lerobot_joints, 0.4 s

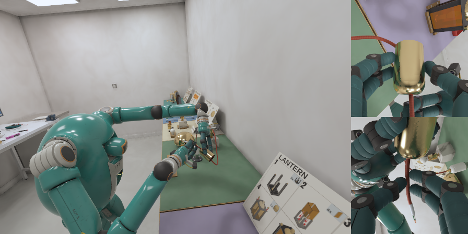R joints 34 30 -12 116 -115 40 -3, 537 -53 268, 61 79 -4, -23 12 -97, 3, tips 0 -12 147, 12 8 148, -12 7 147. L joints 96 24 -57 46 -69 75 -76, 593 -89 245, -6 -66 -75, -39 -68 63, 37, tips 0 28 146, 12 -27 146, -12 -26 146. Torso joints 474. Base. Camera 453 -738 643, 1 95 -30, 99 -5 -10
{"right_j1.pos": 33.8, "right_j2.pos": 30.5, "right_j3.pos": -11.7, "right_j4.pos": 115.6, "right_j5.pos": -115.0, "right_j6.pos": 40.2, "right_j7.pos": -3.3, "right_grip.pos": 2, "right_thumb_x.pos": 0.0, "right_thumb_y.pos": -12.5, "right_thumb_z.pos": 146.6, "right_index_x.pos": 11.5, "right_index_y.pos": 7.7, "right_index_z.pos": 147.8, "right_middle_x.pos": -11.5, "right_middle_y.pos": 7.1, "right_middle_z.pos": 147.4, "left_j1.pos": 96.1, "left_j2.pos": 23.6, "left_j3.pos": -56.9, "left_j4.pos": 45.5, "left_j5.pos": -68.8, "left_j6.pos": 75.2, "left_j7.pos": -76.3, "left_grip.pos": 29, "left_thumb_x.pos": 0.0, "left_thumb_y.pos": 27.7, "left_thumb_z.pos": 145.7, "left_index_x.pos": 11.5, "left_index_y.pos": -26.7, "left_index_z.pos": 146.2, "left_middle_x.pos": -11.5, "left_middle_y.pos": -26.2, "left_middle_z.pos": 146.0, "t1.pos": 473.9, "forward.pos": 0.0, "left.pos": 0.0, "turn_left.pos": 0.0}

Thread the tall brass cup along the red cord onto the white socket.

{"right_j1.pos": 36.0, "right_j2.pos": 25.2, "right_j3.pos": -11.3, "right_j4.pos": 118.0, "right_j5.pos": -120.5, "right_j6.pos": 44.3, "right_j7.pos": 8.7, "right_grip.pos": 0, "right_thumb_x.pos": 0.0, "right_thumb_y.pos": -3.1, "right_thumb_z.pos": 142.9, "right_index_x.pos": 11.5, "right_index_y.pos": 0.4, "right_index_z.pos": 144.7, "right_middle_x.pos": -11.5, "right_middle_y.pos": 1.2, "right_middle_z.pos": 144.7, "left_j1.pos": 94.9, "left_j2.pos": 27.1, "left_j3.pos": -56.2, "left_j4.pos": 46.5, "left_j5.pos": -65.4, "left_j6.pos": 77.0, "left_j7.pos": -62.0, "left_grip.pos": 18, "left_thumb_x.pos": 0.0, "left_thumb_y.pos": 19.6, "left_thumb_z.pos": 143.6, "left_index_x.pos": 11.5, "left_index_y.pos": -20.3, "left_index_z.pos": 144.3, "left_middle_x.pos": -11.5, "left_middle_y.pos": -20.7, "left_middle_z.pos": 144.3, "t1.pos": 474.0, "forward.pos": 0.0, "left.pos": 0.0, "turn_left.pos": 0.0}
